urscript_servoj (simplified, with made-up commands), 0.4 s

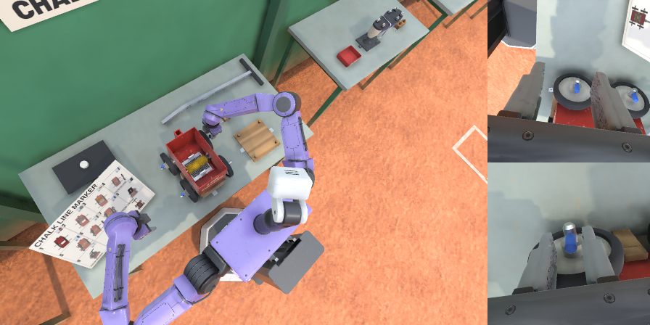R joints 123 28 33 97 106 61 121, 525 -203 121, 0 1 -100, -100 9 0, 30. L joints 155 94 39 134 -34 -114 -13, 347 286 261, -2 -25 -97, 100 -8 0, 52. Torso joints 744. Base. Camera 128 198 1321, 13 -33 -93, -68 -71 15
right: servoj([2.1490, 0.4928, 0.5745, 1.6845, 1.8420, 1.0577, 2.1079])
right: rq_move(172)
left: servoj([2.7059, 1.6349, 0.6731, 2.3330, -0.5898, -1.9919, -0.2279])
left: rq_move(114)
set_torso([0.744])
set_base([0.000, 0.000, 0.0000])

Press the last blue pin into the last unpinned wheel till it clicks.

right: servoj([2.1998, 0.6187, 0.5180, 1.6426, 1.8319, 1.1282, 1.7344])
left: servoj([2.7048, 1.6317, 0.6706, 2.3331, -0.5936, -1.9858, -0.2304])
